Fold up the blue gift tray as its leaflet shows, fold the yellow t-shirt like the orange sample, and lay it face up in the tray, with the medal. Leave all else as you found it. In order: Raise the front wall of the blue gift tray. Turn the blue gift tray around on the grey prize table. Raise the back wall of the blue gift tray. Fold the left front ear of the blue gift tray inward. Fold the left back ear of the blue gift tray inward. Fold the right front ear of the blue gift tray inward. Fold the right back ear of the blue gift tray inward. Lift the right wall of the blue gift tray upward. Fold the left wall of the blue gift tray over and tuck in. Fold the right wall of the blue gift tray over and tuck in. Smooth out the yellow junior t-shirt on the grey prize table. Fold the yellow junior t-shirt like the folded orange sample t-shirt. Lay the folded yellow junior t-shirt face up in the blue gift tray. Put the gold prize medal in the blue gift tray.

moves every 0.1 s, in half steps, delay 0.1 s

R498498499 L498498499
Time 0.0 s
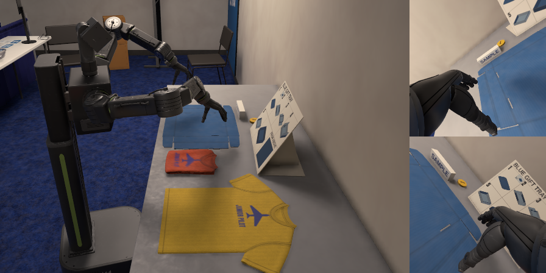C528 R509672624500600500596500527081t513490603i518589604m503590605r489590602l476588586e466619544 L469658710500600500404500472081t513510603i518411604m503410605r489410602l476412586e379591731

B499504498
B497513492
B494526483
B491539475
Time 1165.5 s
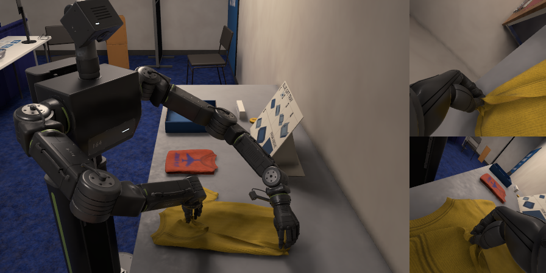C528 R486694479500600500498500600000t512532605i518541605m504541605r489538602l477540592e436621412 L557694448504595469488531594000t511465604i518460605m503458606r490462602l476460592e513638541

L497498497
hold
R497498497 L497498497
hold
hold
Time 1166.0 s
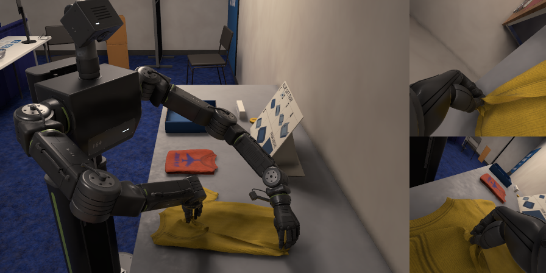C528 R486694479500600500498500600000t512532605i518541605m504541605r489538602l477540592e436621412 L557694447504595469488531594000t511465604i518460605m503458606r490462602l476460592e513638541

L497498500
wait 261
L496492486502500501500
L493486471506500502500
L492482460509500502500
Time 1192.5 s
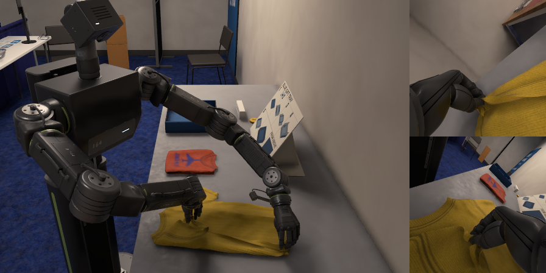C528 R485694478500600500498500600000t511532605i518541605m504541605r489538602l477540592e436621412 L557694447504595470488531594000t511465604i518460605m503458606r490462602l476460592e513638540

L490482458510500500500
L490480458507500501500
L489480460506500499500
L488482459e491482448
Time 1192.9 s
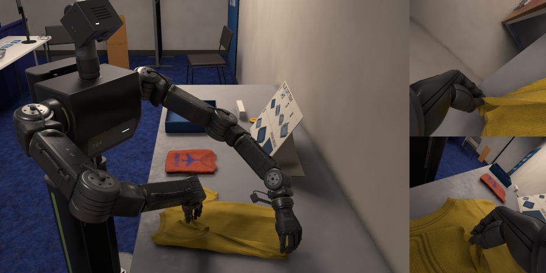C528 R485694478500600500498500600000t511532605i518541605m504541605r489538602l477540592e436621412 L556691439503597475488525596000t511465604i518460605m503458606r490462602l476460592e512634530

L489480463
L491474482497500500500
L495466503494500501500
L499462520493500499500
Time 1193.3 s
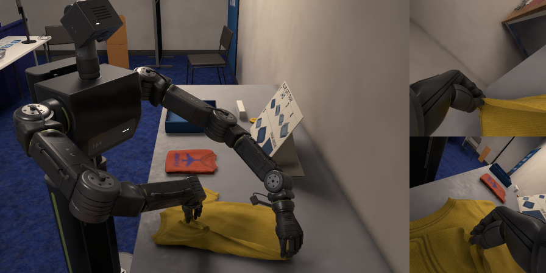C528 R485694478500600500498500600000t511532605i518541605m504541605r489538602l477540592e436621412 L554688433503597475488525596000t511465604i518460605m503458606r490462602l476460592e512631527

L500460526491500498500
L501462527491500498500
L503466528488500498500
L503476534486500498500
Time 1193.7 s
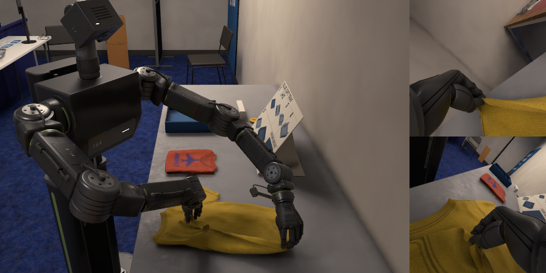C528 R485694478500600500498500600000t511532605i518541605m504541605r489538602l477540592e436621412 L555682437504596471488529595000t511465604i518460605m503458606r490462602l476460592e515630534

L502486541483500499500
L503494547483500499500
L502498548481500497500
L503500547481500497500
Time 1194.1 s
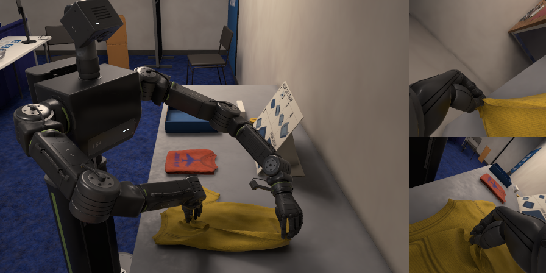C528 R485694478500600500498500600000t511532605i518541605m504541605r489538602l477540592e436621412 L556679443505593463488538592000t511465604i518460605m503458606r490462602l476460592e516632543

L501504545480500499500
L501512543480500499500
L501520540481500497500
L502526538481500497500
